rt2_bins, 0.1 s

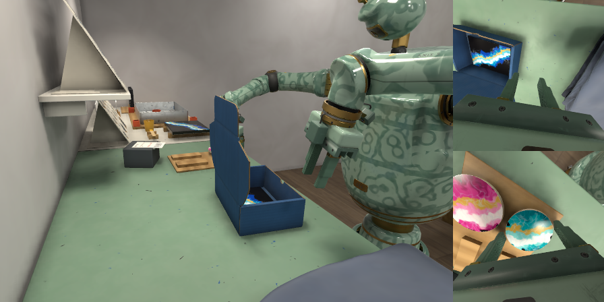R 476 -380 32, 0 1 -100, -77 64 1, 99. L 457 190 171, 14 -20 -97, 1 98 -20, 40. Base. Camera 783 661 391, -26 -92 -30, -96 27 2

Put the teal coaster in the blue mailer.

0 128 128 128 128 128 128 61 128 128 128 128 128 128 163 128 128 128
